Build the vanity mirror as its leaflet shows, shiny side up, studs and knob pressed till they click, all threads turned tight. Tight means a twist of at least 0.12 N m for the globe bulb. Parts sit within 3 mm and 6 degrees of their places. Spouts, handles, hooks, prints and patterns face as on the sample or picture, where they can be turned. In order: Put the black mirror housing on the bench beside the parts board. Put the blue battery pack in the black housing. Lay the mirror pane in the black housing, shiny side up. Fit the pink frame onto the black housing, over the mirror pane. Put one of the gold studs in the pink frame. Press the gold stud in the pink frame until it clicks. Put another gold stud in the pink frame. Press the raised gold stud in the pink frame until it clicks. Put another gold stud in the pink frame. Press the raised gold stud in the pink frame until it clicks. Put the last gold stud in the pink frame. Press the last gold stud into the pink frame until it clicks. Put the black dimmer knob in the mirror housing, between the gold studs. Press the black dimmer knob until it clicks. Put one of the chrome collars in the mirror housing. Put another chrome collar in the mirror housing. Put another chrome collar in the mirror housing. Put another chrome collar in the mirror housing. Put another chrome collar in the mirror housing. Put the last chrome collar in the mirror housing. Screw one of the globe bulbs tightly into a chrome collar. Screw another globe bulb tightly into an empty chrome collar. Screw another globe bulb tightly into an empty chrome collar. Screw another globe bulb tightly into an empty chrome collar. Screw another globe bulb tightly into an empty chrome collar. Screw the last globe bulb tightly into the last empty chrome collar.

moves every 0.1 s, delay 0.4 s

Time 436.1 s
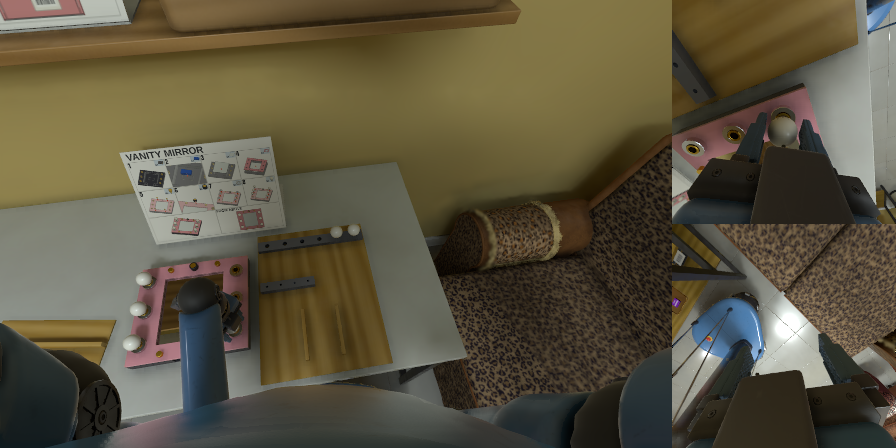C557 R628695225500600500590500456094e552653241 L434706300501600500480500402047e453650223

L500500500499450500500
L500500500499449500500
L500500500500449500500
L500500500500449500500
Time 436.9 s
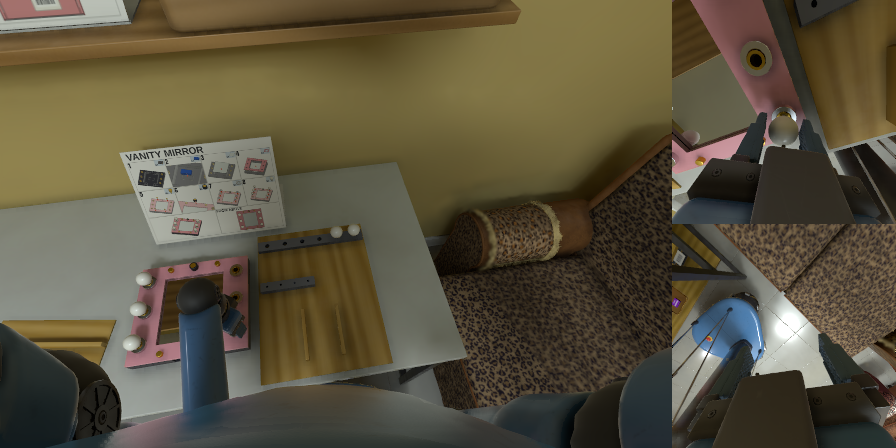C557 R628695225500600500590500456094e552653241 L434706300500600500598500479047e453650223

L500500500500449500500
L500500500500450500500
L500500500500449500500
L500500500500449500500
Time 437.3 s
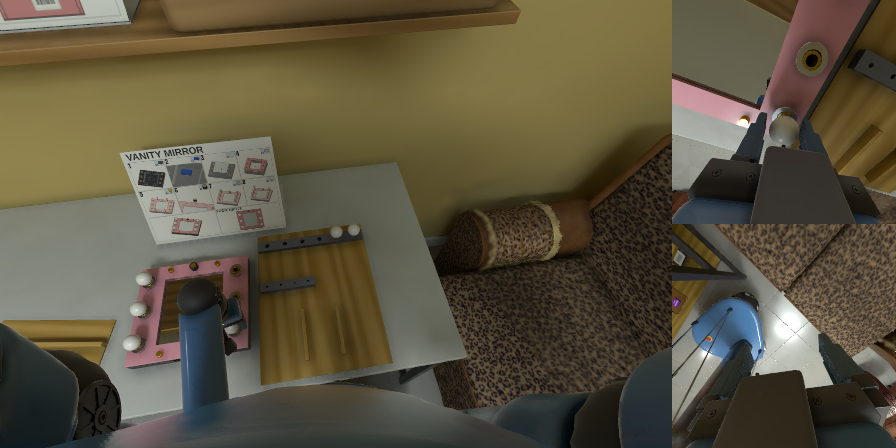C557 R628695225500600500590500456094e552653241 L434705300500600501589500545047e453650222

L500500500500449500500
L500500500500449500500
L500500500500449500500
L500500500500449500500
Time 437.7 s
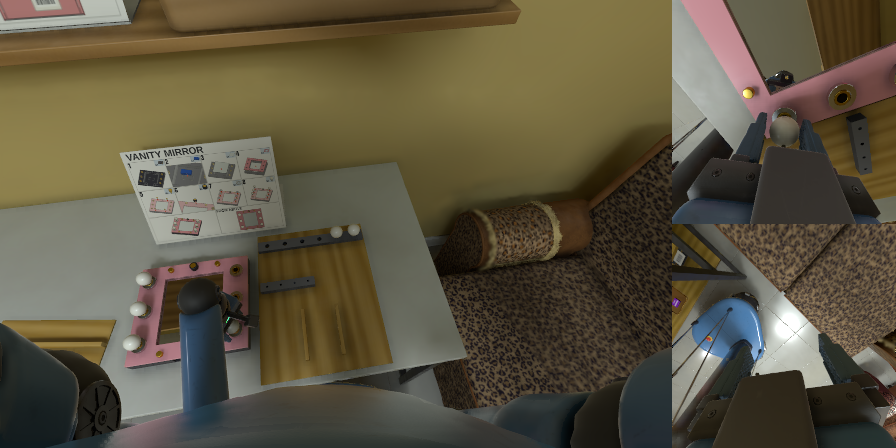C557 R628695225500600500590500456094e552653241 L434705300500600500532500595047e453650222

L500499500500449500500
L500499500500450500500
L500500500500449500500
L500500500500451500494
